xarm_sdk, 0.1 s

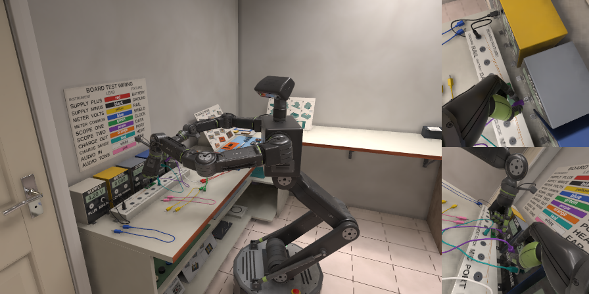R 614 -49 128, 31 37 -87, 53 69 49, 1, tips 14 35 124, 16 57 126, 7 45 64, -10 43 57, -22 41 52. L 674 76 86, 19 -65 -74, -28 -76 59, 1, tips 16 -35 125, 16 -58 126, 6 -45 63, -10 -43 56, -22 -41 51. Base. Camera 203 1344 665, 8 -94 -32, -100 -7 -2
right.set_servo_cartesian([614.2, -49.4, 128.0, 150.9, 1.2, 141.9])
right.set_gripper_position(11)
right.move_thumb(14.5, 34.6, 124.3)
right.move_index(15.9, 57.2, 125.7)
right.move_middle(6.6, 44.7, 63.9)
right.move_ring(-9.8, 42.5, 57.1)
right.move_little(-21.8, 41.1, 51.8)
left.set_servo_cartesian([674.1, 76.3, 85.9, 141.1, -18.8, -5.5])
left.set_gripper_position(10)
left.move_thumb(15.8, -35.3, 124.8)
left.move_index(15.8, -57.6, 125.8)
left.move_middle(6.1, -45.1, 63.0)
left.move_ring(-10.1, -42.9, 56.4)
left.move_little(-22.2, -41.4, 51.4)
base.move(0.0, 0.0, 0.0)

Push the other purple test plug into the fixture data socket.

right.set_servo_cartesian([614.2, -49.6, 128.1, 150.9, 1.2, 141.9])
right.set_gripper_position(4)
right.move_thumb(16.0, 42.6, 122.2)
right.move_index(17.1, 48.9, 122.8)
right.move_middle(6.6, 44.6, 63.5)
right.move_ring(-9.8, 42.6, 57.1)
right.move_little(-21.6, 41.5, 51.2)
left.set_servo_cartesian([676.5, 70.3, 80.7, 141.0, -19.0, -6.3])
left.set_gripper_position(0)
left.move_thumb(15.8, -46.3, 121.8)
left.move_index(17.8, -46.6, 122.8)
left.move_middle(6.0, -45.1, 62.7)
left.move_ring(-10.2, -42.9, 56.2)
left.move_little(-21.2, -41.4, 50.4)
base.move(-0.1, 0.0, 0.0)
